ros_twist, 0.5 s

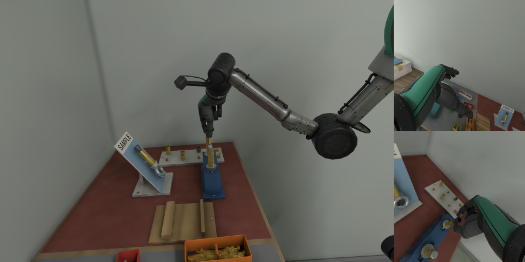R 466 -443 152, 0 -1 -100, 18 -98 1, 10, tips 14 30 124, 17 66 126, 7 45 70, -10 41 62, -21 40 56. L 393 118 569, 49 -63 -60, -82 -56 -8, 96, tips 15 12 123, 21 -106 124, 4 -106 125, -13 -107 122, -28 -104 102. Base. Camera 532 255 398, -4 -94 -33, -100 7 -7

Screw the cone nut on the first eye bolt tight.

right_twist: {linear: {x: 0.000, y: 0.000, z: 0.000}, angular: {x: 0.00, y: 0.00, z: 0.00}}
right_gripper: {position: 0.000}
right_thumb: {thumb_x: -0.003, thumb_y: 0.030, thumb_z: -0.001}
right_index: {index_x: 0.007, index_y: -0.027, index_z: -0.003}
right_middle: {middle_x: 0.000, middle_y: 0.000, middle_z: 0.000}
right_ring: {ring_x: 0.000, ring_y: 0.000, ring_z: 0.000}
right_little: {little_x: 0.000, little_y: 0.000, little_z: 0.000}
left_twist: {linear: {x: 0.000, y: 0.000, z: 0.000}, angular: {x: 0.00, y: 0.00, z: 0.00}}
left_gripper: {position: 0.096}
left_thumb: {thumb_x: 0.000, thumb_y: 0.000, thumb_z: 0.000}
left_index: {index_x: 0.000, index_y: 0.000, index_z: 0.000}
left_middle: {middle_x: 0.000, middle_y: 0.000, middle_z: 0.000}
left_ring: {ring_x: 0.000, ring_y: 0.000, ring_z: 0.000}
left_little: {little_x: 0.000, little_y: 0.000, little_z: 0.000}
cmd_vel: {linear: {x: 0.000, y: 0.000}, angular: {z: 0.000}}
